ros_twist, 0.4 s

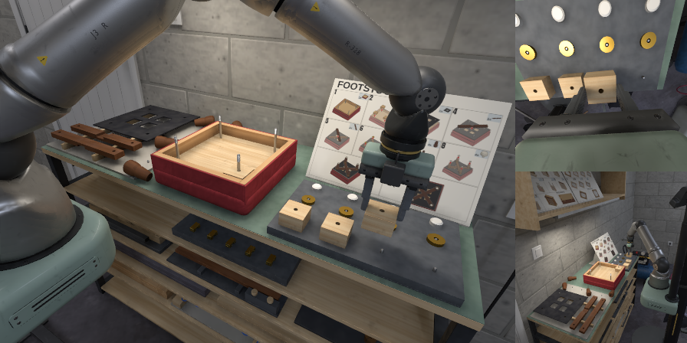R 418 -500 117, 0 -1 -100, 1 -100 1, 55. Base. Camera -95 -504 457, 76 41 -51, 49 -87 2

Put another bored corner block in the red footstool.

twist: {linear: {x: 0.117, y: 0.190, z: 0.072}, angular: {x: 0.00, y: 0.00, z: 0.00}}
gripper: {position: 0.045}
cmd_vel: {linear: {x: 0.000, y: 0.000}, angular: {z: 0.000}}
